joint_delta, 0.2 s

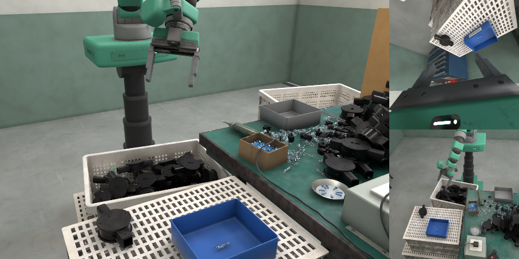R joints 17 18 -11 16 -19 13 50, 784 -152 264, 42 -39 -82, 56 82 -10, 94. Torso joints 390. Camera 1513 -466 473, -81 43 -40, 46 89 0

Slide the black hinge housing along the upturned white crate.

R559521495475452497526500
